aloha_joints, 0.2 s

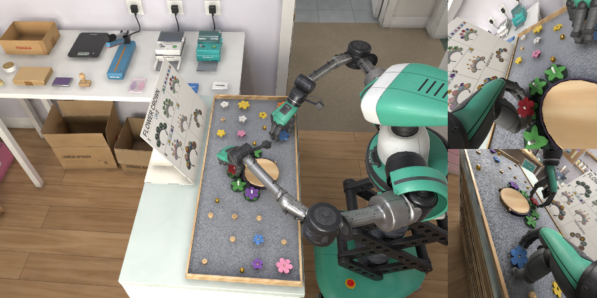R joints 68 81 -52 134 82 -60 12, 433 -189 27, 0 0 -100, 75 66 0, 52, tips 15 13 124, 23 80 125, 7 81 125, -10 40 66, -21 39 59. L joints 107 27 -93 77 102 -55 -12, 614 -1 40, -1 0 -100, -51 86 1, 39, tips 15 -19 124, 24 -74 125, 6 -74 125, -10 -43 56, -22 -42 51. Torso joints 177. Base. Camera 515 883 1190, 10 -64 -76, -99 -9 -5
[1.870, 0.475, -1.620, 1.350, 1.776, -0.952, -0.202, 0.41, 0.015, -0.019, 0.124, 0.024, -0.074, 0.125, 0.006, -0.074, 0.125, -0.010, -0.043, 0.056, -0.022, -0.042, 0.051, 1.186, 1.415, -0.905, 2.342, 1.436, -1.046, 0.206, 0.54, 0.015, 0.013, 0.124, 0.023, 0.080, 0.125, 0.007, 0.081, 0.125, -0.010, 0.040, 0.066, -0.021, 0.039, 0.059, 0.177, 0.000, 0.000, 0.000]

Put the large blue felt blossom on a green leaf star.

[1.863, 0.477, -1.622, 1.356, 1.769, -0.945, -0.200, 0.25, 0.016, -0.030, 0.122, 0.024, -0.069, 0.124, 0.006, -0.069, 0.123, -0.010, -0.043, 0.056, -0.021, -0.041, 0.051, 1.184, 1.420, -0.904, 2.340, 1.446, -1.036, 0.201, 0.54, 0.015, 0.013, 0.124, 0.023, 0.080, 0.125, 0.007, 0.080, 0.125, -0.010, 0.040, 0.066, -0.021, 0.039, 0.059, 0.177, 0.000, 0.000, 0.000]
